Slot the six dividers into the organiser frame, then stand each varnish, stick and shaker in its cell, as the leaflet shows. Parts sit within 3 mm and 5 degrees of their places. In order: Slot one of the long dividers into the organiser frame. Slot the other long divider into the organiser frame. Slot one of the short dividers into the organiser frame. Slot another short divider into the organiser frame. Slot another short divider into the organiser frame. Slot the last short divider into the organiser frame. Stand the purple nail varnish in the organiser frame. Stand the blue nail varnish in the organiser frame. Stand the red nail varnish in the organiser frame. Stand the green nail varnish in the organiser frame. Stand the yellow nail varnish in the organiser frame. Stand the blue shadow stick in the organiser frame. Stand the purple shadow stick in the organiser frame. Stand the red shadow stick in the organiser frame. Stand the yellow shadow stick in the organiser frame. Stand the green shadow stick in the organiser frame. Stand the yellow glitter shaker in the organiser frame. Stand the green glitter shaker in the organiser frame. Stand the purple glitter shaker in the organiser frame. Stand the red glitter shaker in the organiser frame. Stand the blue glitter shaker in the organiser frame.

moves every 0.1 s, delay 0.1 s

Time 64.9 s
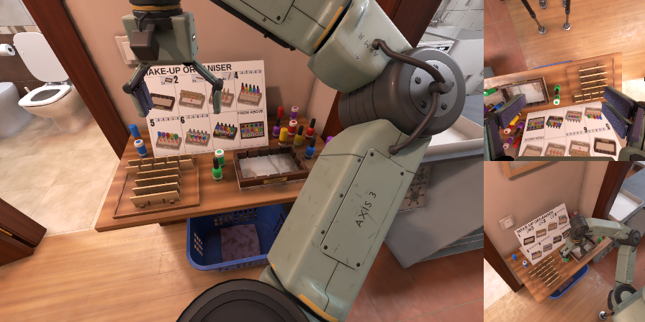C545 R474546325500600500400500502120e549528299

hold
B505499500
B518495500
B532491500
B539488499
B536489499
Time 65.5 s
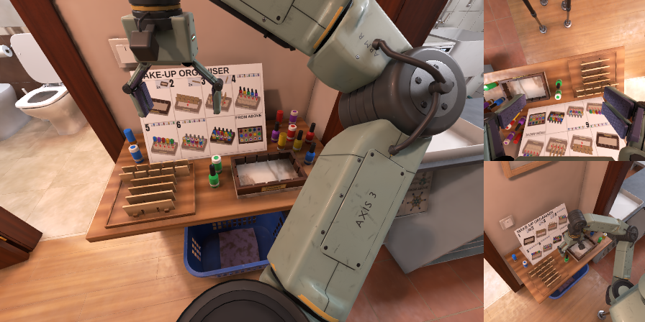C545 R474546325500600500400500502120e548528297

B524493500
hold
hold
hold
hold
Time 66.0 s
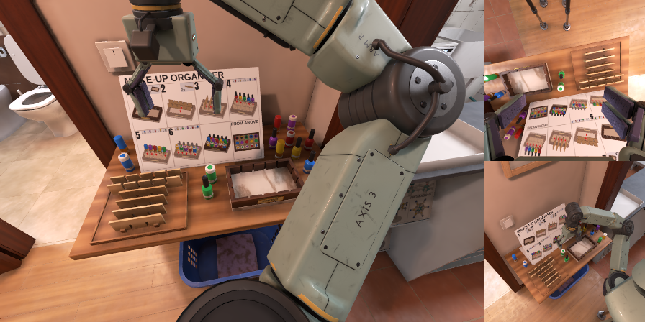C544 R474546325500600500400500502120e549529300

hold
hold
R491508502500506500460
R483517505500513500460
R477522506500517500460e490498506
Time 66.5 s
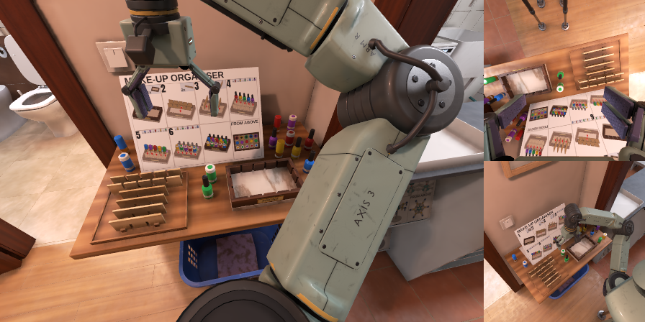C544 R472549326500600500400500508118e549528299

R476523506500519500460e487506514
R475524507500519500460e486506514
R476524507500518501460e486508515
R475524507501518501460e485511517
R475524506501518501460e485509515
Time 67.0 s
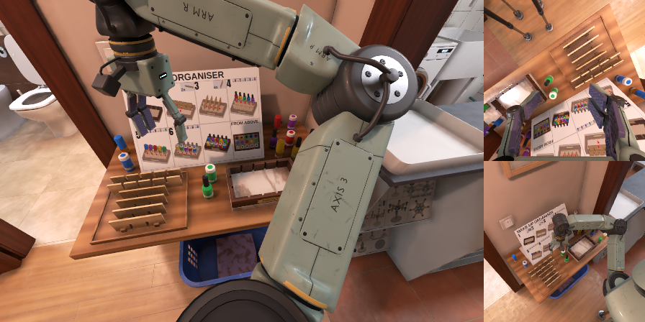C545 R459561330500600500409501541078e541530306

R475524507500519500460e483512517
R475524507500519500460e482512516
R475525507500519501461e483507512
R476524506501519501500e483509512
R476523506501518500500e481515515
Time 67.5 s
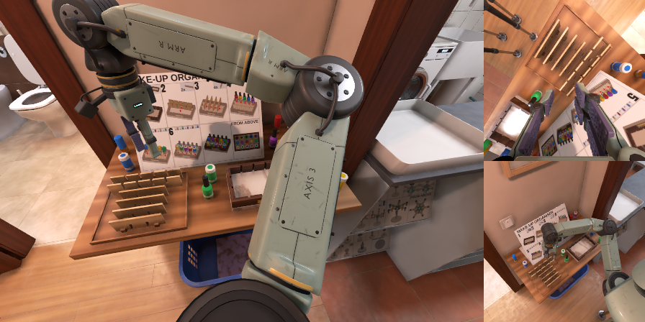C545 R446575333500600500429501571032e532535314

R475524507500518501500e480513513
R475524507500519501500
R477524507501519500500
R477524507501518500500e481515512
R477525506500518501500e481520513
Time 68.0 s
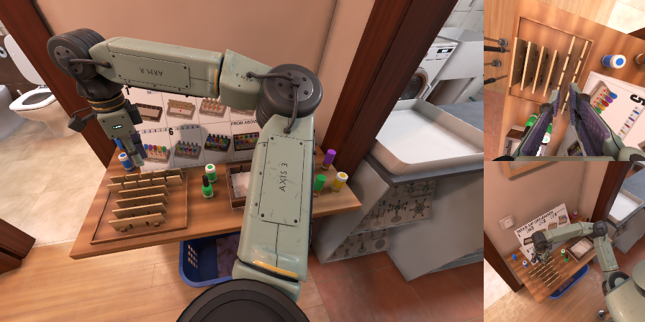C544 R432588337501600500458500591016e521540320

R481525505500517501500e485515509
R485524504501516500500
R491517502501509501500
R497510501500503501500
R500504500
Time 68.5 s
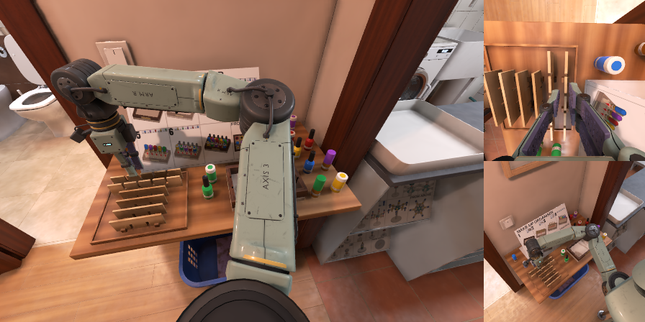C545 R424599339500600500481500598016e513547325

hold
hold
hold
R500507501
R499514501
R499516500
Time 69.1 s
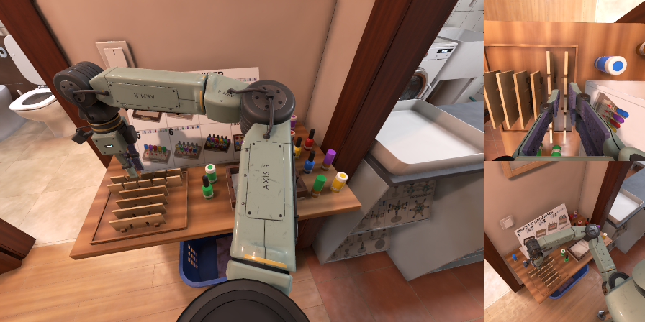C544 R424601339500600500481500598016e513548325

R499512500500500500484
R500507500
hold
R500501500
hold
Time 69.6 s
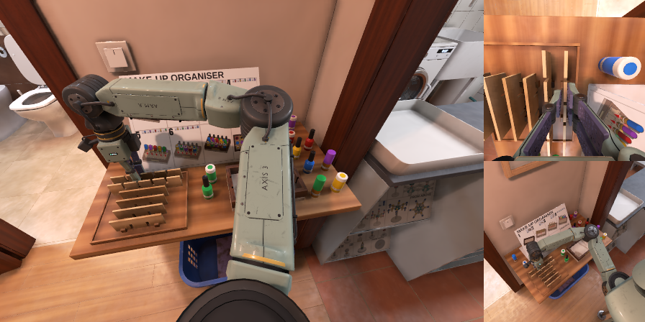C545 R424606339500600500481500598005e513550326

hold
hold
hold
hold
hold
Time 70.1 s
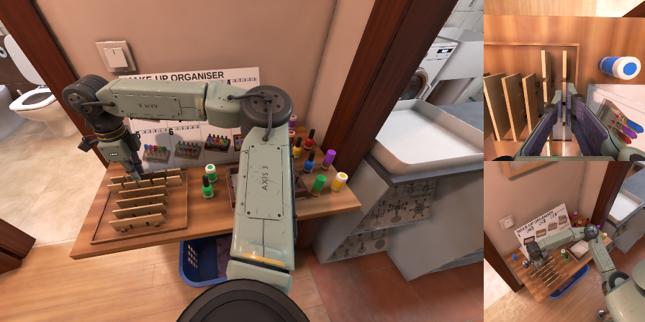C545 R424607339500600500481500598004e513550326

R500500499
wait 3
R500491499
R501480499
R508468500
R518463501
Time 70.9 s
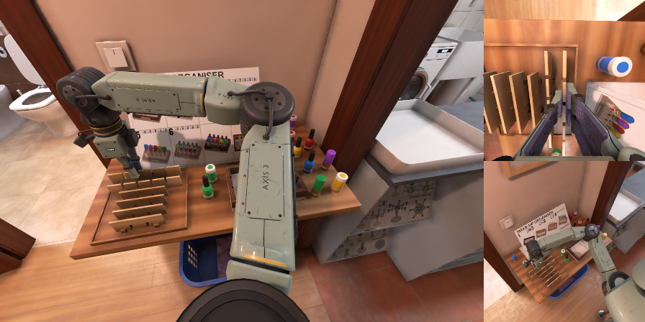C545 R425601339500600500481500598004e514549325

R533469502
R544478502
R551487502
R554493501500500499500
R553497501
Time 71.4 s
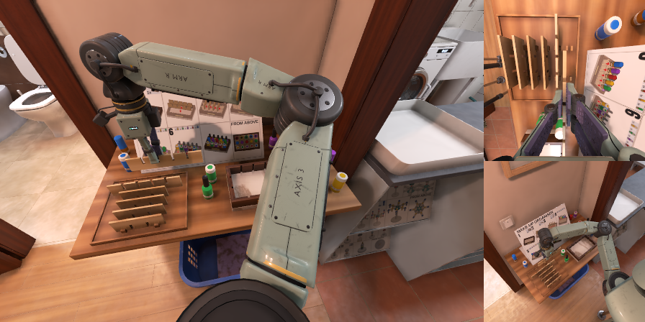C545 R446588340499600501481499598004e530543319

R554498502
R554499502
R553499502
R555499502
R555499502
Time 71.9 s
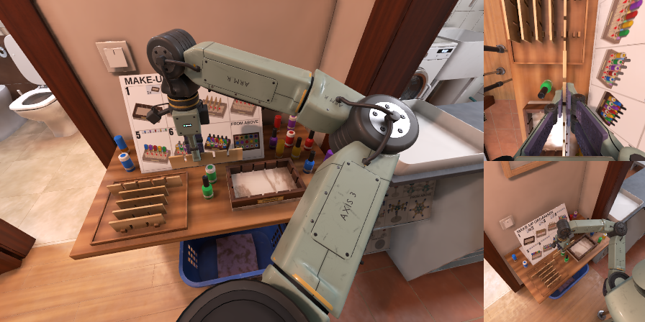C545 R475587340499600501481499598004e554546308

R554499501
R554500501e531498464
R552504502e528497463
R548508502e524505469
R537515501e519512478
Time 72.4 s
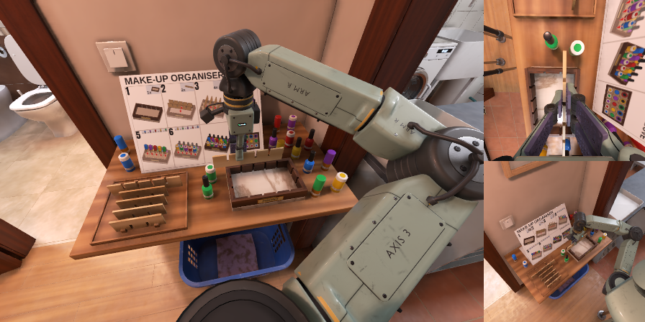C544 R503587341500600501481499598004e572549290

R523518501e512505483
R510515501e505496489
R504510500e501492493
Re500495497
R500502500
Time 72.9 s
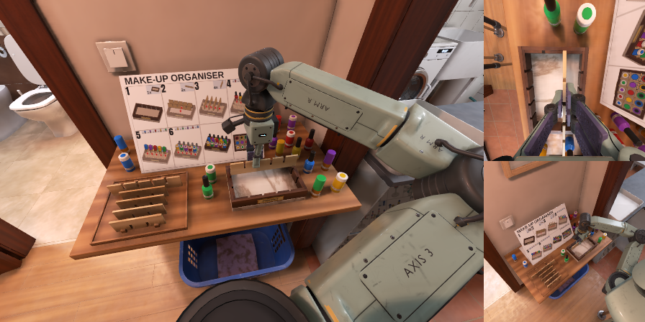C545 R512595341500600500481500598004e578550281

hold
hold
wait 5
R499501498
R498503497500501501500
hold
